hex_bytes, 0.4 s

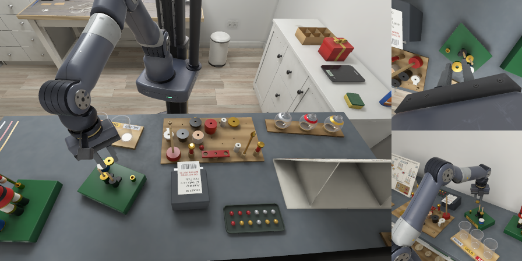R -236 496 264, 8 99 -10, -79 0 -61, 25. Base. Camera 667, 3 79 61, 100 -3 0

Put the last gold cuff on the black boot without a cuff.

84F8A58217FD8157D2FFD800800800
